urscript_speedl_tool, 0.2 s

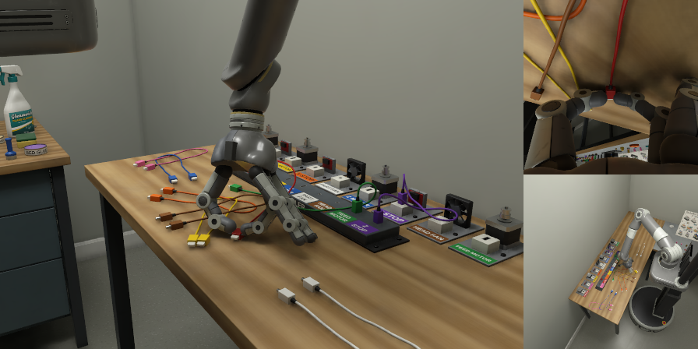R -44 368 794, -9 94 -33, 93 -4 -37, 9, tips 0 -18 157, 30 118 163, 0 14 159, -30 118 162. Base. Camera 378, 0 31 95, 100 1 0

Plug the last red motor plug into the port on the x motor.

speedl(in_tool([0.019, 0.019, -0.022, 0.00, 0.00, 0.00]), a=5)
rq_move(255)
set_thumb([0.000, 0.008, -0.001])
set_index([0.000, -0.020, 0.013])
set_middle([0.000, -0.005, 0.002])
set_ring([0.000, -0.028, 0.021])
set_base([0.000, 0.000, 0.00])
